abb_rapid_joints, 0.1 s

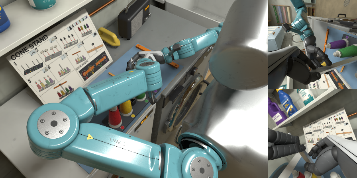R joints 56 51 -65 137 22 -38 123, 416 -4 219, -1 94 -34, 100 1 0, 21, tips 16 30 123, 21 66 125, 4 67 125. L joints 120 33 -99 140 47 -57 23, 410 3 269, 74 1 -68, -1 100 -1, 4, tips 17 -32 125, 16 -58 125, 7 -45 62. Torso joints 310. Base. Camera 64 435 859, 38 -47 -79, -78 -62 0
T_ROB_R: MoveAbsJ [55.5,50.6,-65.3,136.7,22.1,-37.8,122.5], vmax, fine, tool0;
T_ROB_R: g_MoveTo 21.3;
T_ROB_R: Set_thumb [15.7,30.1,123.3];
T_ROB_R: Set_index [20.5,65.8,124.8];
T_ROB_R: Set_middle [4.4,67.1,124.9];
T_ROB_L: MoveAbsJ [120.3,32.7,-98.8,139.7,46.7,-57.4,22.8], vmax, fine, tool0;
T_ROB_L: g_MoveTo 4.3;
T_ROB_L: Set_thumb [17.3,-32.0,124.8];
T_ROB_L: Set_index [15.9,-57.6,125.3];
T_ROB_L: Set_middle [6.7,-45.0,62.4];
Set_torso [310.1];
Set_base [0.0,0.0,0.0];

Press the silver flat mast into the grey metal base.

T_ROB_R: MoveAbsJ [56.7,50.1,-66.8,136.8,20.6,-38.3,124.2], vmax, fine, tool0;
T_ROB_R: g_MoveTo 27.7;
T_ROB_R: Set_thumb [15.5,25.6,124.1];
T_ROB_R: Set_index [20.7,68.1,125.2];
T_ROB_R: Set_middle [4.4,68.3,125.4];
T_ROB_L: MoveAbsJ [120.5,32.7,-98.7,139.7,47.0,-57.4,22.8], vmax, fine, tool0;
T_ROB_L: g_MoveTo 0.0;
T_ROB_L: Set_thumb [16.3,-46.0,120.8];
T_ROB_L: Set_index [17.7,-45.1,121.1];
T_ROB_L: Set_middle [6.7,-45.0,63.1];
Set_torso [309.2];
